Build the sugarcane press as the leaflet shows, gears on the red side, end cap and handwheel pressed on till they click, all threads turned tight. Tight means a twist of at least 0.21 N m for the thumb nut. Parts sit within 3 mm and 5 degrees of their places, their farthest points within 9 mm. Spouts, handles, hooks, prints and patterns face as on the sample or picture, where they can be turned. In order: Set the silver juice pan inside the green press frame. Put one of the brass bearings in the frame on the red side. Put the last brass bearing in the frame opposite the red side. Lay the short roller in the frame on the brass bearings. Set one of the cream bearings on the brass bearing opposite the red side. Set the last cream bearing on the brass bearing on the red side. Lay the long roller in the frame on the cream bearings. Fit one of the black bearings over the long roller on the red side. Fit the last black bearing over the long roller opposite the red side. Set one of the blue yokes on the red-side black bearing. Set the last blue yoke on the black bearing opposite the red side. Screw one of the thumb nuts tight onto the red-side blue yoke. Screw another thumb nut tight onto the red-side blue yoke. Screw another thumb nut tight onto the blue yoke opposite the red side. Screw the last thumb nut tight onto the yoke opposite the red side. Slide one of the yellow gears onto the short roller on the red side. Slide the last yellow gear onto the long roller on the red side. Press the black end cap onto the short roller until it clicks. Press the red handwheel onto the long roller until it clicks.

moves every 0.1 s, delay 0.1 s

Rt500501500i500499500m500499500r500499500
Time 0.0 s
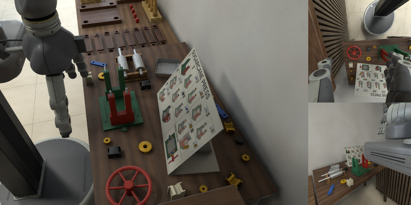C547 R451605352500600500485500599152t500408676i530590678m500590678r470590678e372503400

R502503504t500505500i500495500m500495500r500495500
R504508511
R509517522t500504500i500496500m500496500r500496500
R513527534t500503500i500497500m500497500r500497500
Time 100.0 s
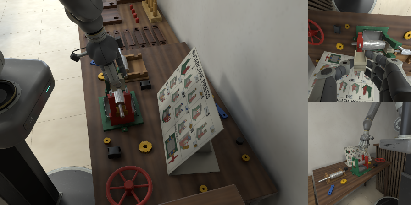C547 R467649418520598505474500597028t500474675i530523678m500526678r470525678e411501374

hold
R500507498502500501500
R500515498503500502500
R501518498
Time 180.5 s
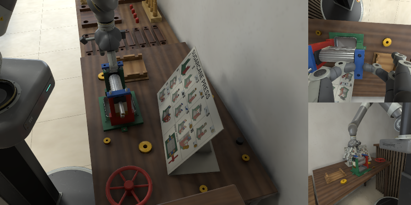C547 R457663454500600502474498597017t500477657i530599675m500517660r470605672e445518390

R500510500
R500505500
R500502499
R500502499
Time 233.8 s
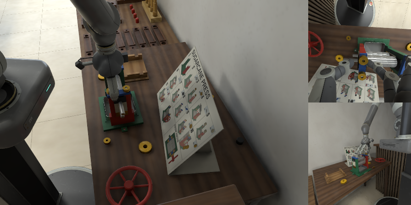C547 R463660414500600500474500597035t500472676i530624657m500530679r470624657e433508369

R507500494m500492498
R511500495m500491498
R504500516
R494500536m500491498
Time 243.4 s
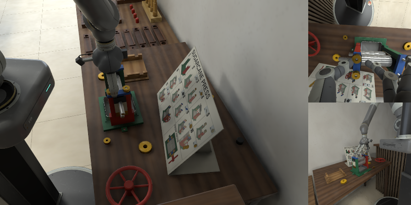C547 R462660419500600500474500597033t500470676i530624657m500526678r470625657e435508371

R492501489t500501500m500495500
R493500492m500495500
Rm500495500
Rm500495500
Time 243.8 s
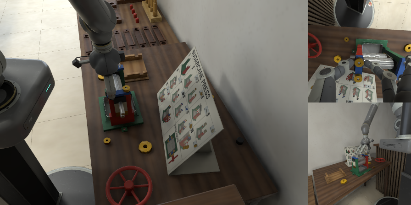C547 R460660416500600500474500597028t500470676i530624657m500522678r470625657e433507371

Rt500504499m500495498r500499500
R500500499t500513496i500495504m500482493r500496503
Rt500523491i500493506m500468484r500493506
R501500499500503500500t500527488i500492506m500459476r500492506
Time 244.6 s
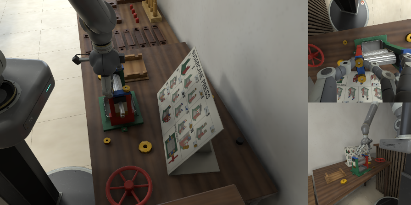C547 R460660416500600500503500600019t500476674i530614665m500518677r470614665e431507372

R500499499500502500500t500523491i500492505m500462480r500492505
R500499499t500526489i500492505m500459476r500492505
R500499499499503500500i500492505r500492505
R500499499499513500500i500491504r500492504
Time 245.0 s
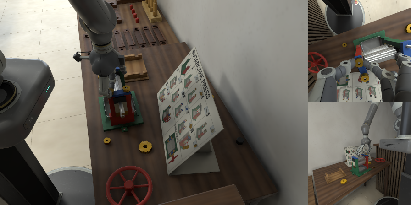C547 R460660416500600501511499599019t500476674i530604672m500518677r470604672e431507373

R500499499500523500500r500494503
R500499499500517500500
R500499499500507500500
hold
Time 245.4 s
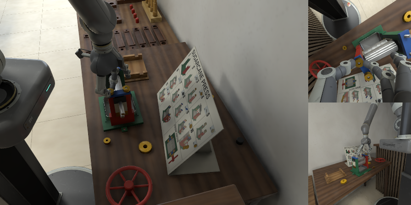C547 R460660416500600500533500595019t500476674i530595676m500519677r470596676e430507374

hold
R500499499499522500500
R500499499499541500500
R499499499500530500500
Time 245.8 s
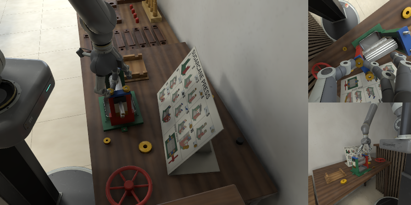C547 R460660416499600500545500589019t500476674i530595676m500519677r470596676e430506375

R500499499500512500500
hold
hold
R499500499500522500500
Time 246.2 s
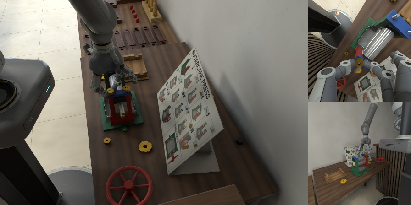C547 R460660416499600500567500574020t500476675i530595676m500519677r470596676e428506376

R499500499500540500500
R499499500499531500500
hold
hold
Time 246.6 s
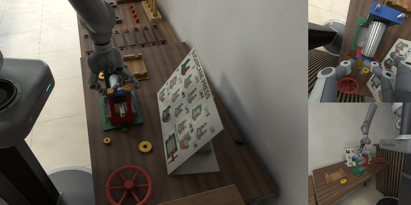C547 R460660417500600500589500545018t500477675i530595676m500519677r470596676e427506379

R501500495500501500500
hold
Rt500519493m500467484r500499500
Rt500506498m500488496
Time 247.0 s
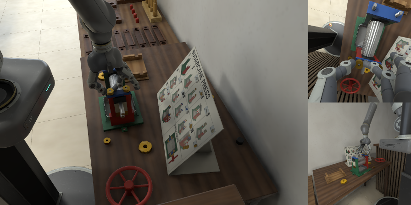C547 R460660417500600500590500543018t500477675i530595676m500519677r470595676e427506379

Rt500499500m500501500r500501500
R501500496t500498500m500502500r500501500
Rt500497500m500502500
R501500498t500497500m500501499
Rt500497500i500502499m500502499r500502499
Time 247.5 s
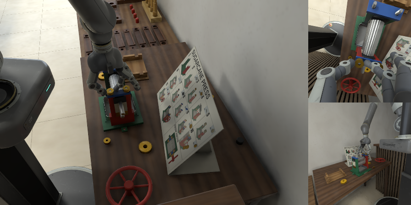C547 R460660416500600500590500543025t500474675i530595676m500523678r470596676e427506379

hold
Rt500500499
Rt500501500i500512494m500502500r500513493
Rt500500501i500519489m500502501r500517490
Rt500499501i500517490r500520487
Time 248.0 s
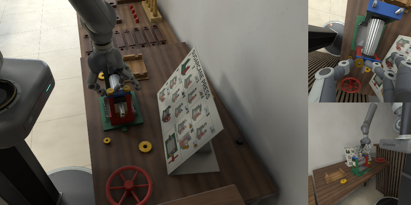C547 R460660416500600500590500543029t500472675i530599674m500525677r470600674e427506379

Ri500514491r500514490
Rt500503500i500513490m500496500r500512490
Rt500504500i500509493m500495500r500507494
Rm500495500
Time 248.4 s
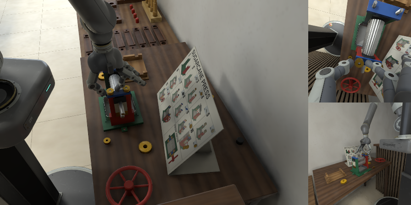C547 R460660416500600500590500543031t500472675i530620661m500526678r470621660e427506379

Rt500504500m500495500
Rt500504499m500492498r500501499
Rt500515495i500496503m500476490r500497502
Rt500525489i500493506m500462480r500493506
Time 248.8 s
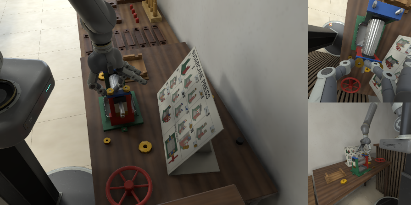C547 R460660416500600500590500543024t500475676i530625657m500522679r470624657e427506379

Rt500528487i500492506m500459477r500493506
Rt500528487i500492506m500458477r500492506
Ri500492506r500492506
Ri500492505r500492506
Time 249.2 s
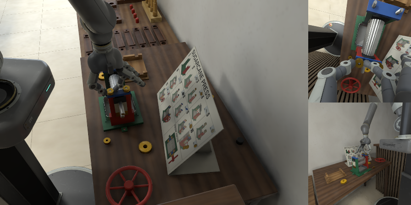C547 R460660416500600500590500543020t500476675i530615664m500520677r470615665e427506379

Ri500492505r500492505
Ri500492505r500492505
Ri500492505
Ri500492505r500494503
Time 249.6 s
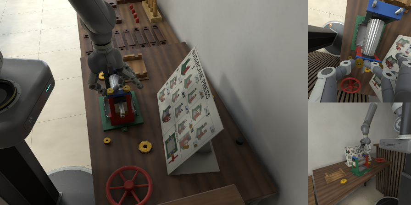C547 R460660416500600500591500542020t500476675i530606671m500520677r470606671e427506379

Ri500492504
Rr500495502
R500499499r500495502
Ri500497501r500495502
hold
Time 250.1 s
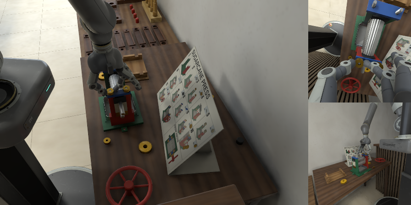C547 R460660416500600500591500542020t500476675i530597675m500520678r470598675e427506379

hold
R500499499500510500500
R500499499500519500500
R500499499500514500500
hold
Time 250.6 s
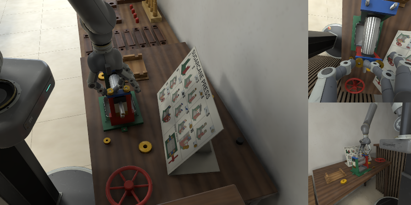C547 R460660415500600500594500533020t500477675i530595676m500519677r470596676e426506379

hold
R500499500500521500500
R500499500500539500500
R500499501500529500500
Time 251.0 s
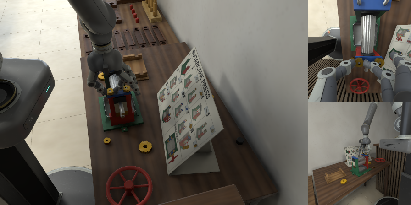C547 R460660415500600500599500513019t500477675i530595676m500519677r470596676e425505380

R500499500500511500500
hold
hold
R500499500t500514495m500478491
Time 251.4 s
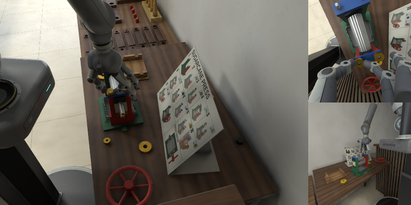C547 R460660415500600500599500488020t500476675i530595676m500520678r470596676e424505381

R500498500t500499500m500499500
Rt500498500m500501500
Rt500498500m500502500
R500496499499500501500t500497500m500503500
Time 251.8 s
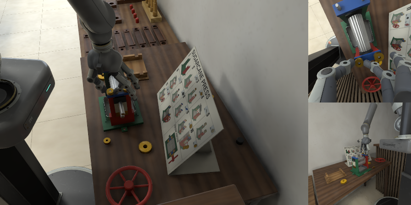C547 R460660416500600500599500488023t500475675i530595676m500521678r470596676e424505381

R502492499499497501500t500494500i500509496m500507499r500508496
R509481501499491500500i500517491r500516491
R519472502499485500500t500497500i500517491m500505500r500517490
R532470504498480500500i500516489r500516489
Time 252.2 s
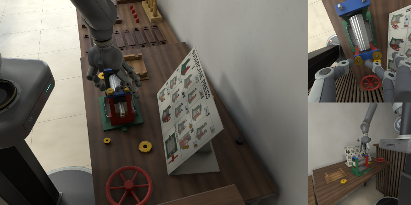C547 R461657415499600499600501491032t500471675i530599674m500526678r470599674e421504379

R543474504497477500500i500514489r500513491
R548480505497475499500i500511491r500509493
R547484505498475499500i500508494r500507495e522508497
R545487505498475499500r500504497
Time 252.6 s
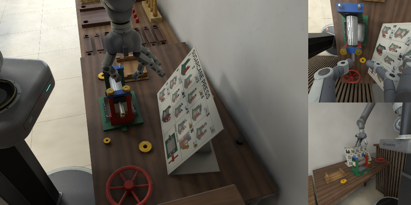C547 R479644417501600496596500528037t500469675i530621660m500529678r470620661e423504377

R545489504498475498500r500503498
R544490504498475498500
R543491504498475497500
R543492503498475497500
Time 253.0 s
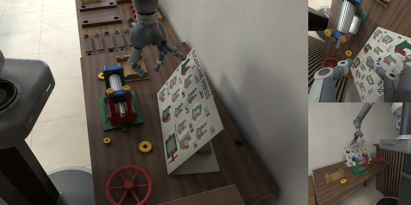C547 R499639419504600494578500562037t500469675i530625657m500529678r470624658e434509376

R543493503498475497500
R543494504499475497500
R542494503499475497500
R543495502499475497500
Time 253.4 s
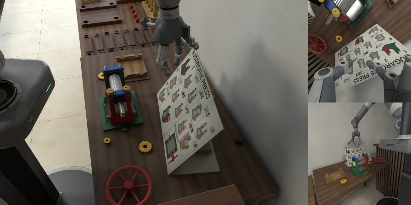C547 R518636421510599495549500587037t500469675i530625657m500529678r470624658e443514376

R543496503500475497500
R543497503500475497500
R544498502500475496500
R545500502501475496500
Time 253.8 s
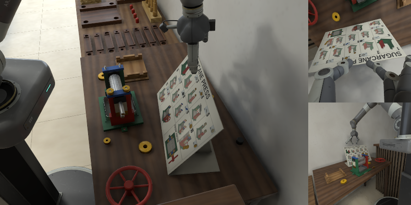C547 R537634422515599498513500599037t500469675i530625657m500529678r470623658e453521373

R546501502501475497500
R548504502501475497500
R549509504501475497500
R546519506502475497500
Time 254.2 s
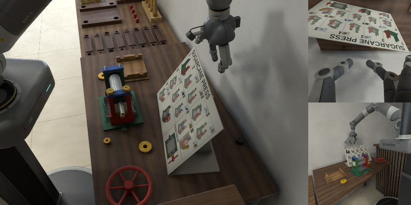C547 R558634423518598506474499597037t500469675i530625657m500529678r470623658e466532371

R541528507502476497500
R528534507502479497500
R513537508502483497500
R502540509502489498500
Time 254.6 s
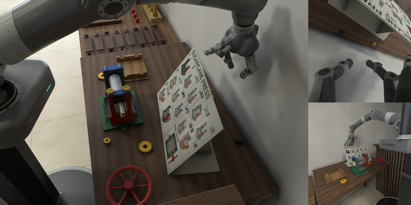C547 R574643425517598514445498584037t500469675i530625657m500529678r470623658e479552371

R497544510501494500500
R496546513501496501500
R495545515501496501500
R494537514500498501500
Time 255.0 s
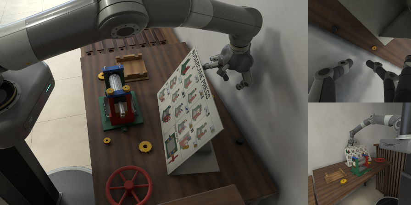C547 R575664430515597518432496574037t500469675i530625657m500529678r470623658e484564372

R493531514500499501500
R493531519499501501500
R490536524498503502500
R487537529497506502500
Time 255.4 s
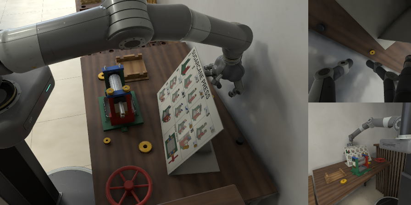C547 R572680437512598518431495572037t500469675i530625657m500529678r470623658e486573377

R487535531497507502500
R489528528496507502500
R492523523496506502500
R495515517498505501500
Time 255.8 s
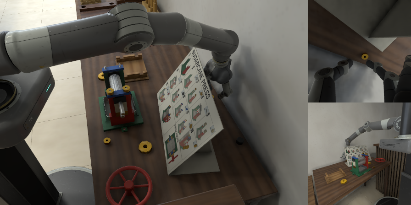C547 R568694448510599513438496578037t500469675i530625657m500529678r470623658e486585391

R496509510499503501500
R499504504
R500502501
hold
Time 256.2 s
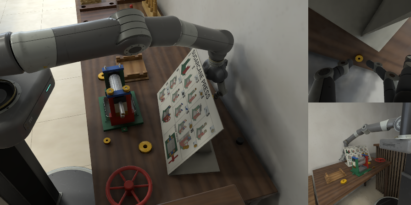C547 R565700455508599509443497582037t500469675i530625657m500529678r470623658e484592398

hold
R499505500500502500500
R499510500500504500500
R500513501500503500500
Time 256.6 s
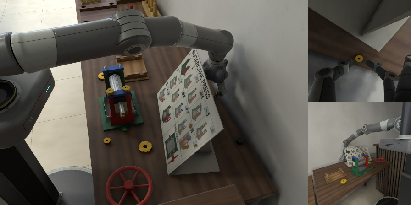C547 R565701455509599509444497583037t500469675i530625657m500529678r470623658e484593398

R501513501
R501510500
R501506500
R501503500
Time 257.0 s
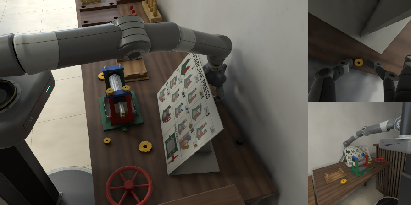C547 R566706455509599509446497584037t500469675i530625657m500529678r470623658e483598400

R500502500
R500501500
hold
R500500500
